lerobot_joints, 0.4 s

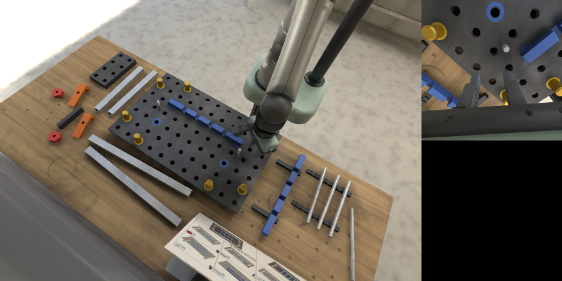R joints -12 13 0 122 0 45 52, 434 85 124, 0 0 -100, -63 -78 0, 34. Torso joints 520. Base. Camera 838 110 807, -45 -21 -87, -52 85 7
{"j1.pos": -12.3, "j2.pos": 12.8, "j3.pos": 0.0, "j4.pos": 121.8, "j5.pos": -0.4, "j6.pos": 45.5, "j7.pos": 51.6, "grip.pos": 31, "t1.pos": 520.5, "forward.pos": 0.0, "left.pos": 0.0, "turn_left.pos": 0.0}

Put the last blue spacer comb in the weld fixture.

{"j1.pos": -16.8, "j2.pos": 17.8, "j3.pos": 5.4, "j4.pos": 115.2, "j5.pos": -2.2, "j6.pos": 47.4, "j7.pos": 44.5, "grip.pos": 31, "t1.pos": 520.5, "forward.pos": 0.1, "left.pos": -0.2, "turn_left.pos": 0.0}
